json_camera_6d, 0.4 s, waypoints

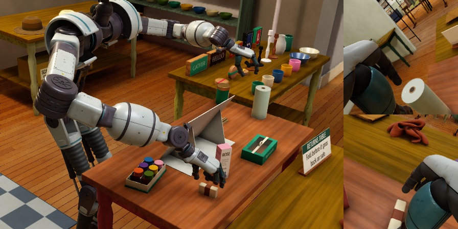R 146 257 1686, 11 73 68, 88 24 -40, 58, tips 21 4 153, 22 111 155, 9 55 92. L 410 -223 2281, 28 84 46, -94 14 31, 29, tips 21 -24 153, 22 -92 155, 9 -54 93. Base. Camera 1039, 6 -89 -44
{"right": {"position": [0.146, 0.257, 1.686], "rotation": [0.456, -0.642, 0.616, 0.883, 0.242, -0.402], "gripper": 0.058, "thumb": [0.021, 0.004, 0.153], "index": [0.022, 0.111, 0.155], "middle": [0.009, 0.055, 0.092]}, "left": {"position": [0.410, -0.223, 2.281], "rotation": [-0.196, 0.520, -0.831, -0.940, 0.142, 0.311], "gripper": 0.029, "thumb": [0.021, -0.024, 0.153], "index": [0.022, -0.092, 0.155], "middle": [0.009, -0.054, 0.093]}, "base": [0.000, 0.000, 0.000]}

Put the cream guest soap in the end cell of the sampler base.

{"right": {"position": [0.146, 0.261, 1.688], "rotation": [0.455, -0.642, 0.618, 0.884, 0.238, -0.403], "gripper": 0.056, "thumb": [0.021, 0.007, 0.153], "index": [0.022, 0.110, 0.155], "middle": [0.009, 0.055, 0.092]}, "left": {"position": [0.410, -0.223, 2.281], "rotation": [-0.196, 0.520, -0.831, -0.940, 0.143, 0.311], "gripper": 0.029, "thumb": [0.021, -0.024, 0.153], "index": [0.021, -0.092, 0.155], "middle": [0.008, -0.055, 0.093]}, "base": [0.000, 0.000, 0.000]}
